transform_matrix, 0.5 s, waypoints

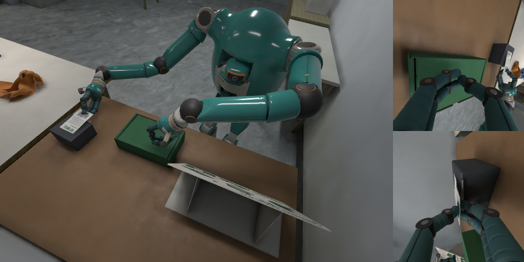R 707 -376 88, 81 56 -19, -20 -5 -98, 0, tips 0 -5 144, 12 6 146, -12 5 145. L 615 -23 136, 25 -50 -83, 35 -76 56, 0, tips 0 7 144, 12 -3 146, -12 -3 146. Base. Camera 851 311 702, -52 -34 -78, -64 76 9
right matrix: 0.559 -0.197 0.805 0.707 -0.826 -0.048 0.561 -0.376 -0.072 -0.979 -0.190 0.088; gripper: 0.000; thumb: 0.000 -0.005 0.144; index: 0.012 0.006 0.146; middle: -0.012 0.005 0.145
left matrix: 0.904 0.346 0.251 0.615 0.427 -0.755 -0.497 -0.023 0.017 0.556 -0.831 0.136; gripper: 0.000; thumb: 0.000 0.007 0.144; index: 0.012 -0.003 0.146; middle: -0.012 -0.003 0.146
base: 0.000 0.000 0.000

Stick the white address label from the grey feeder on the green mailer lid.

right matrix: 0.595 -0.275 0.755 0.673 -0.797 -0.080 0.599 -0.309 -0.104 -0.958 -0.266 0.146; thumb: 0.000 0.023 0.124; index: 0.012 -0.020 0.131; middle: -0.012 -0.018 0.132
left matrix: 0.904 0.346 0.252 0.615 0.427 -0.755 -0.497 -0.023 0.018 0.557 -0.830 0.137; thumb: 0.000 0.006 0.144
